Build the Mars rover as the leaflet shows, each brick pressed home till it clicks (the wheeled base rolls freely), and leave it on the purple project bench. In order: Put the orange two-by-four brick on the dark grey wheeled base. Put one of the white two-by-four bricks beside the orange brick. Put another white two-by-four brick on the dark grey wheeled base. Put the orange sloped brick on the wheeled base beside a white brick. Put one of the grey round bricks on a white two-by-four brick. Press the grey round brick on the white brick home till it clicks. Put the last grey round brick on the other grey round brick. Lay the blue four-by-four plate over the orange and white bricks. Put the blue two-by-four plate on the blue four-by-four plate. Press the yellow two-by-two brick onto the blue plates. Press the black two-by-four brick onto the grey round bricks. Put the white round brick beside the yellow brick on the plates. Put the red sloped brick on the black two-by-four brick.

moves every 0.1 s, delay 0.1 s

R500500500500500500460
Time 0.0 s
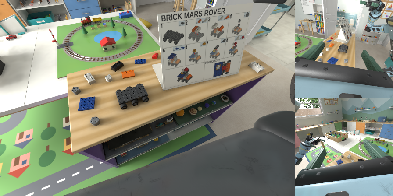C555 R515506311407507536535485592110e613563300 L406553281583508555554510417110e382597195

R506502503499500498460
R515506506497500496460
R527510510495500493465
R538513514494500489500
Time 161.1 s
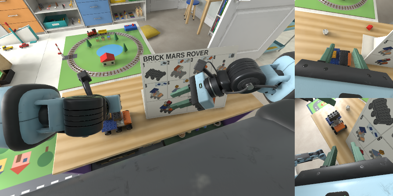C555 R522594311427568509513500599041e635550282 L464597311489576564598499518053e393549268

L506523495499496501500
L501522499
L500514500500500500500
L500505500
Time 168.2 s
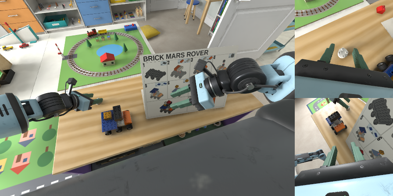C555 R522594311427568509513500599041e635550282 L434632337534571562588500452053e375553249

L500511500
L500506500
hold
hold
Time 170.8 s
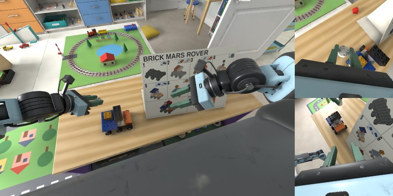C555 R522594311427568509513500599041e635550282 L447613320544571556579500438030e371541243

L522492473499508500500e498494497
L516496480499506500500e499499498
L511502487500504500500e499503499
L506509492500502500500
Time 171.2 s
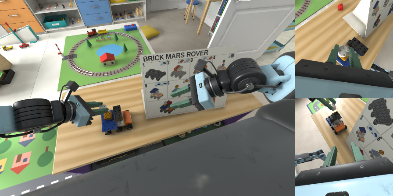C555 R522594311427568509513500599041e635550282 L455610310549571550571500430030e370539242

L503507497
hold
hold
hold
L500507500
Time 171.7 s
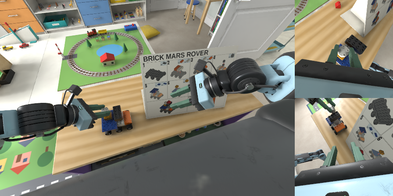C555 R522594311427568509513500599041e635550282 L457612308550571550571500429030e370541242

L500512499
L500509499
hold
hold
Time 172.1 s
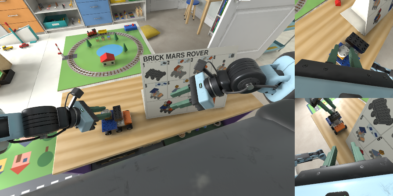C555 R522594311427568509513500599041e635550282 L457615308550571550571500429030e371544242

L500499501
L500498501
hold
hold
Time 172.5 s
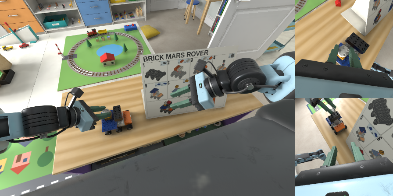C555 R522594311427568509513500599041e635550282 L457615308550571550571500429030e371544242

hold
L500504499499501500500
L501508498
L500509499
L499512500
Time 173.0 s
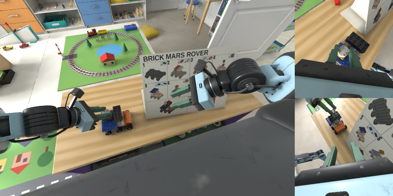C555 R522594311427568509513500599041e635550282 L457616308551571549570500429030e371544242

L499513500498500501500
L498515499
L498516499
L498516499497499502500
